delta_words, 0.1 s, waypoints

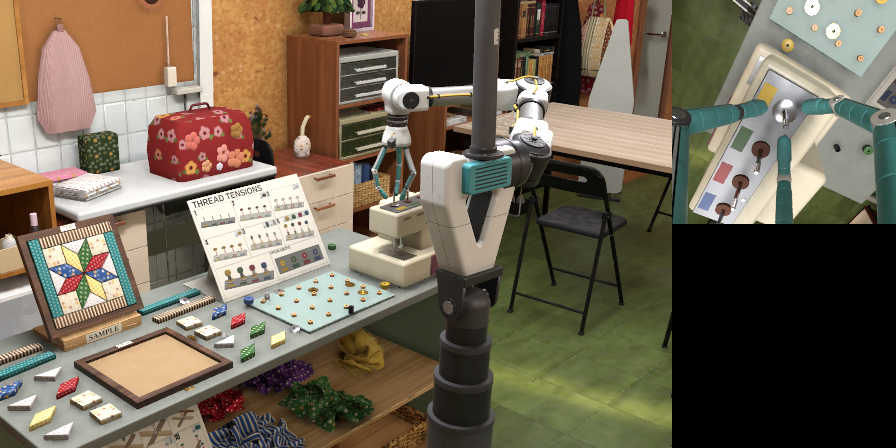R 175 690 2303, 0 100 0, -72 0 69, 39, tips 0 -26 199, 22 13 199, -22 13 199. Base. Camera 1717, 0 32 95, 100 -1 0

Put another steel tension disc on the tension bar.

R left 20 up 18 near 7 cw 1 open 1t500500500i500500500m499501500
